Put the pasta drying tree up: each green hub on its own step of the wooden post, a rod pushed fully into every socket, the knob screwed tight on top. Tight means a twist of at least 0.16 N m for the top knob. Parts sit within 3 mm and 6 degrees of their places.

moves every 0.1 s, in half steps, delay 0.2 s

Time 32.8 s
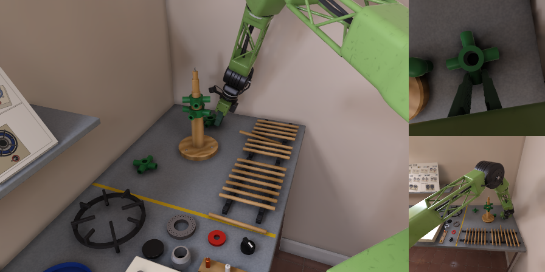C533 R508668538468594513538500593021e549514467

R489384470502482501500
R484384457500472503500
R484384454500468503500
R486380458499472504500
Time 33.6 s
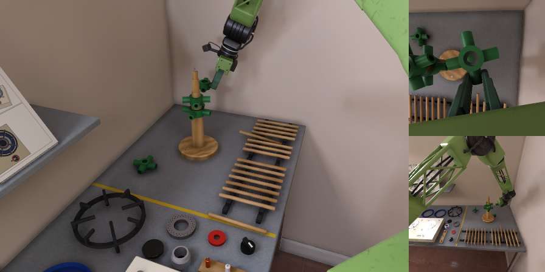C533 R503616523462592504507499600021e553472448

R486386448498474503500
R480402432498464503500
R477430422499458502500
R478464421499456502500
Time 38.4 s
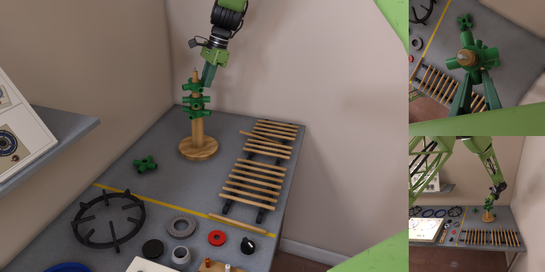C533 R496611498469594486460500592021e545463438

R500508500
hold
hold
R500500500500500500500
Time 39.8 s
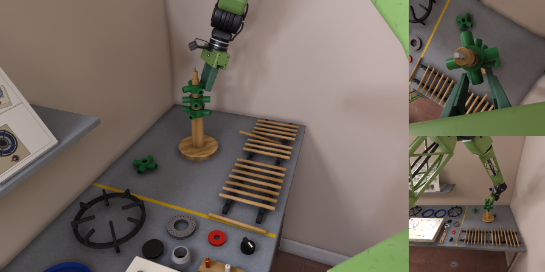C533 R496612498468594486461500592036e545464438

R498414496501492498500
R481402489500486500500
R450422477500474500500
R422458469498466499500
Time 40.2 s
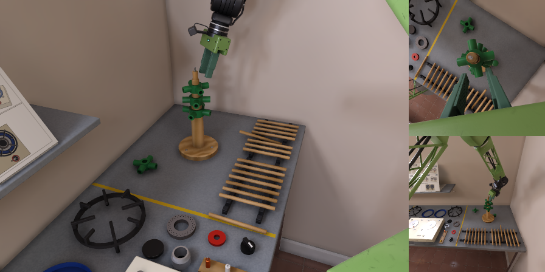C533 R495595497469594485455500589036e547454431

R404506466498462499500
R404544466500462500500
R412574472499466502500
R420592478499470502500
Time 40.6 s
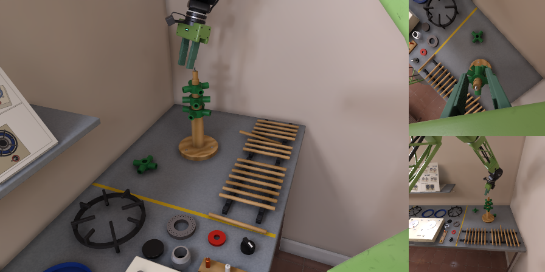C533 R476594489476594477432500573036e534458428

R432604486500472500500
R440608487500474500500
R447612489502474501500
R454616489502474501500
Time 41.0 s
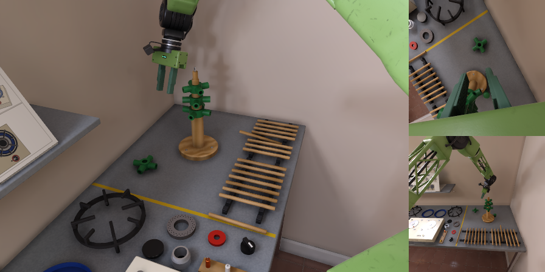C533 R460616485481594471417501556036e518477434

R458618487500474500500
R462616485500474500500
R467610481502478501500
R473596479502484501500
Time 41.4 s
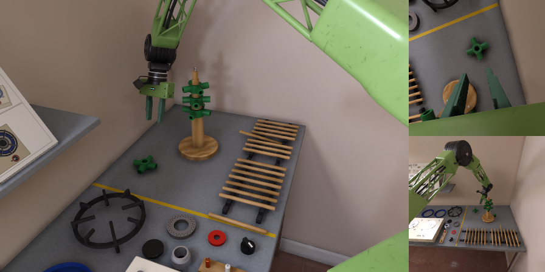C533 R450642482488594468408501538036e506499438

R486572482502492501500
R495546487
R499520492
R497506498500500500500
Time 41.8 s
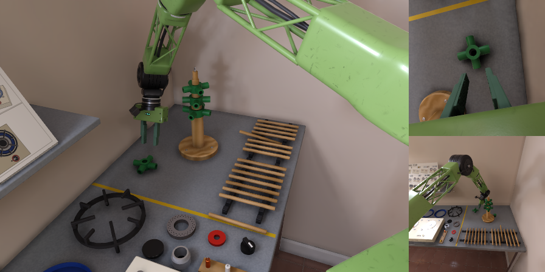C533 R447659478490594468405500531036e500511439

hold
R500498500
hold
hold
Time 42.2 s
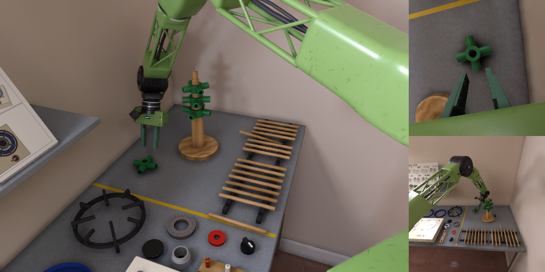C533 R446659478490594468405500531036e499512439

R501502498
R499518494
R497536488
R494546484
R496544485
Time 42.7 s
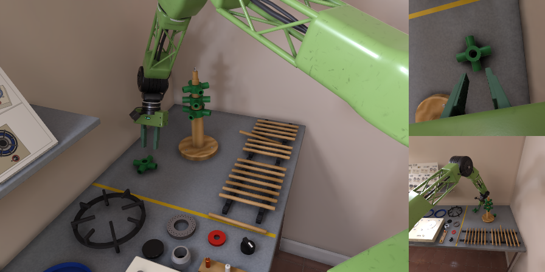C533 R446662477490594468405500531036e498515439

R497538488
R497528490
R499514494
hold
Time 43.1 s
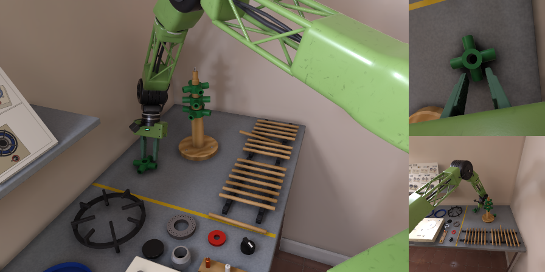C533 R445671474490594468405500531036e496520440

hold
R500500500499498502464
hold
R500500500500500500500
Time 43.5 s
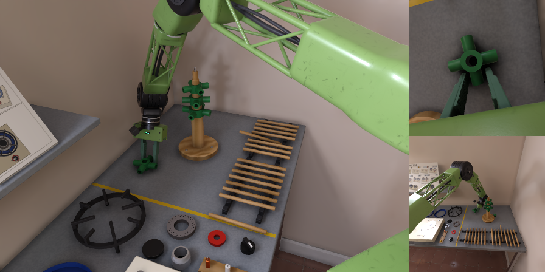C533 R445672474489594467405500530034e496521440

R500500500
hold
hold
R500496500
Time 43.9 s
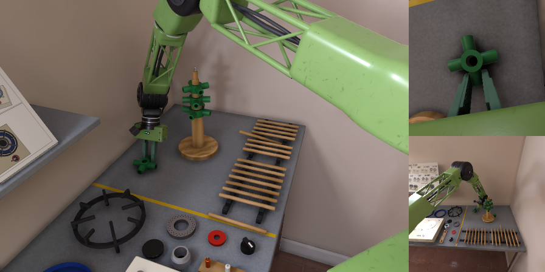C533 R445672474489594467405500530021e496521440

R500474500
R502446501
R508414506500504500500
R516392512500508500500
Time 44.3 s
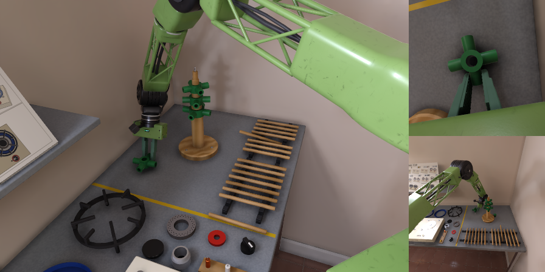C533 R445666474489594468405500530021e497516439

R526382519498512499500
R534382522497514500500
R539386525497512500500
R545386527497512500500
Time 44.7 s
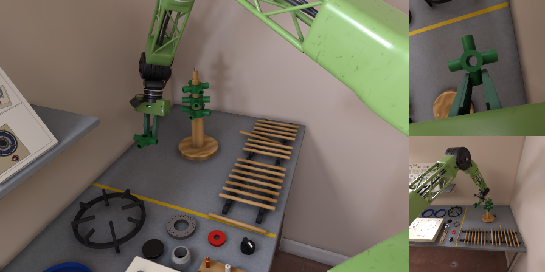C533 R450641478486594469408499539021e505495436

R546388528497510500500
R551392529497508500500
R555394529497508500500
R560396530496508502500
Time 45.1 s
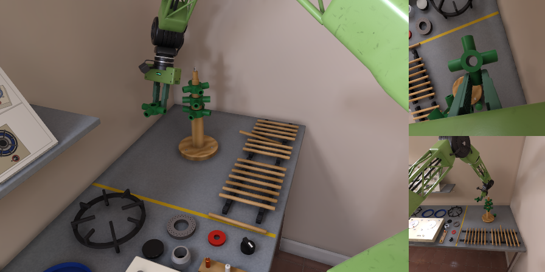C533 R461616484483593468411499546021e518478434

R564398531496506502500
R568404532494506501500
R574414533494510501500
R582430536495516504500
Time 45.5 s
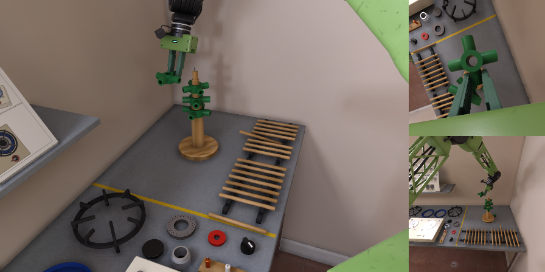C533 R475593491480592467414500551021e532464432

R579466534495526504500
R564504531496530502500
R535528520497522500500
R514532508499512502500
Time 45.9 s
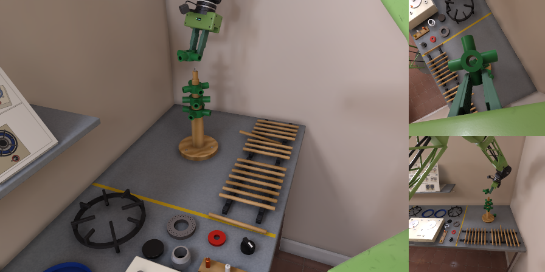C533 R492585498472591468424500565021e546458434

R503520502
R502506501
hold
hold
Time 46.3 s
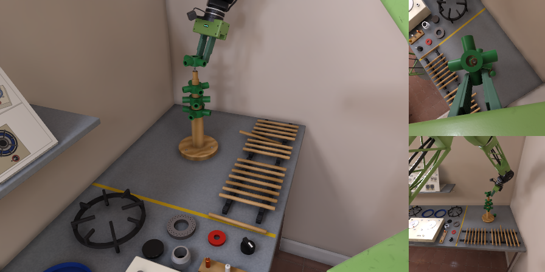C533 R494590499470590469428500569021e548460436

hold
R501502498
R501506498
R500510500500502500500
R500512500
R500512500
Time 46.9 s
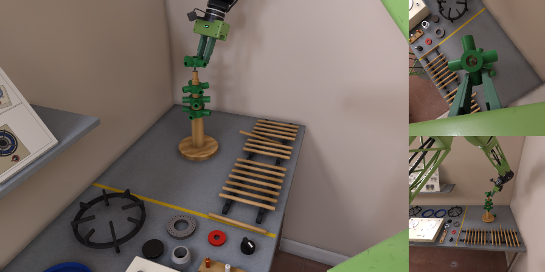C533 R494591499470590469428500569021e547460437

R500510500
R500510500
R500512500
R500512500
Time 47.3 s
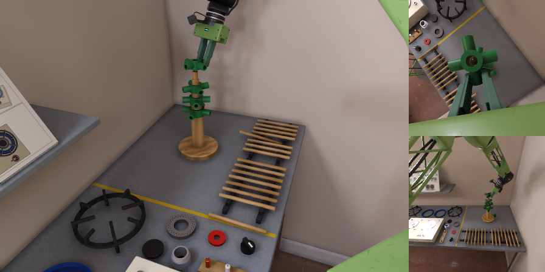C533 R494593499470590470429499570021e547461437

R498510499
R498508499501500498500
R500510500503500495500
R500508500503500495500
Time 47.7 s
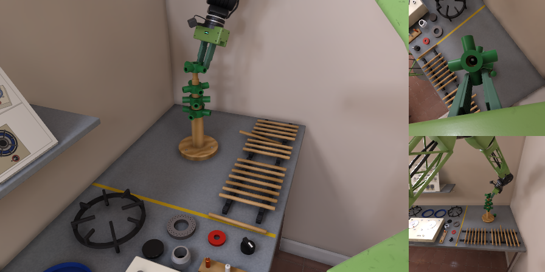C533 R493595499470590469428500570021e547463438

R500506500505500496500
R500506500506500495500
R500504500506500495500
R500504500505500493500
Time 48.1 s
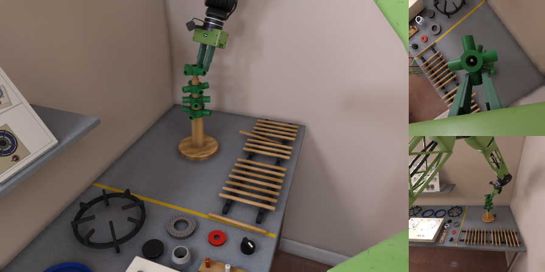C533 R493597499473592473429500570021e545462437

R500508500503500495500
R499510502
R500510500
R500510500
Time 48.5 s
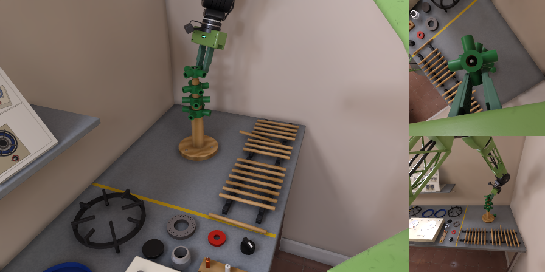C533 R493599499476594476428500570021e544462436

R500512500
hold
R500500500
hold
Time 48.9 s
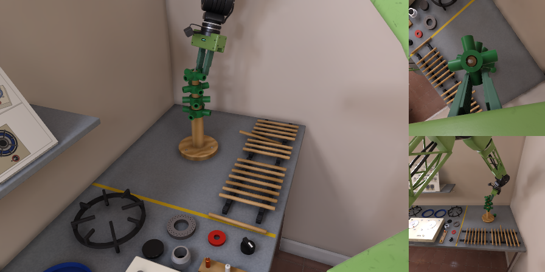C533 R493601499476594476428500570021e544463437

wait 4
R500500500500500500531
hold
hold
hold
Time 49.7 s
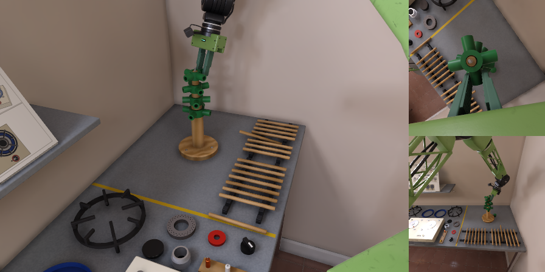C533 R493601499476594476428500570025e543463437

hold
hold
hold
R502486501
R505466503
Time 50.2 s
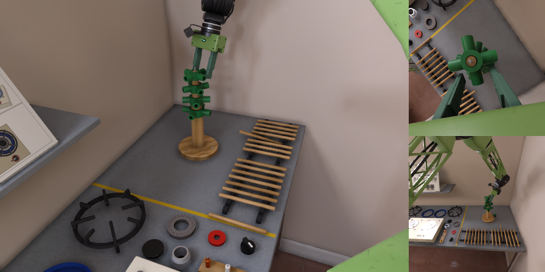C533 R493601499476594476428500570052e543463437

R510462507500494500500
R511472513500486500500
R514492522500474500500
R517508532500458500500
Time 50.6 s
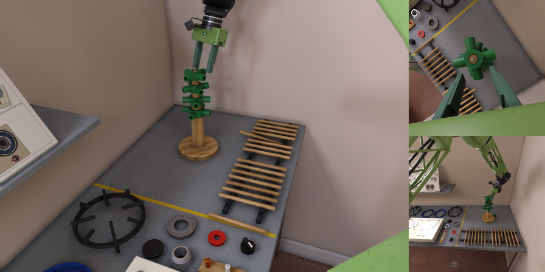C533 R495595500477594475426500567052e545460436

R513538541501454498500
R501574543501458498500
R491598537501466498500
R481608533503474500500
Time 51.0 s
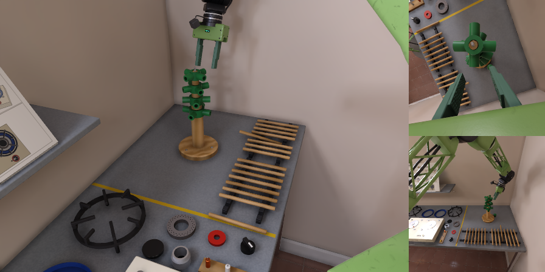C533 R498600508486594470409500542052e542473444

R475608529503480500500
R473610527503484500500
R476610530503480500500
R479608529503474500500
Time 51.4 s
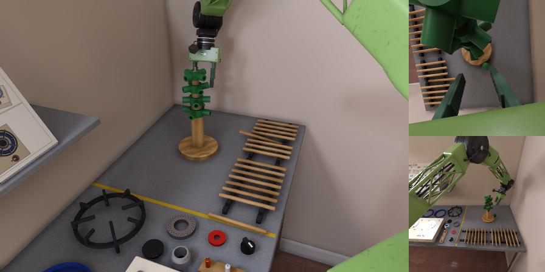C533 R493623515493595468403500524052e535495453

R484602523503474500500
R492596511502474501500
R499576502502482501500
R499552494502492501500
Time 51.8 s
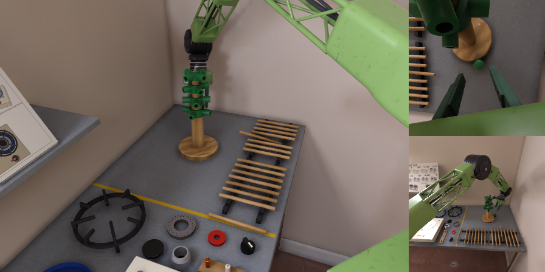C533 R489647521499595469400501505052e529517459

R499526492
R501510496
hold
hold
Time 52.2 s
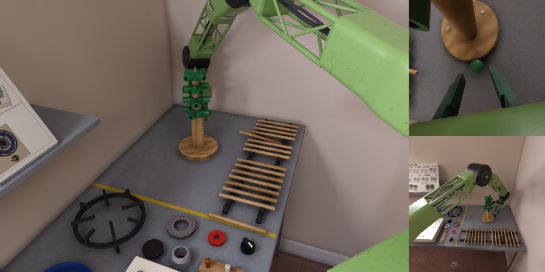C533 R489657520500595469400500498052e527522460

hold
R499518494
R498538489
R499548484
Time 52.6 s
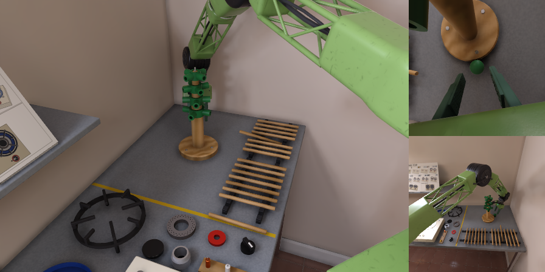C533 R489658519500595469400500498052e527522460

R500544486
R501538488
R501530491
R501514496
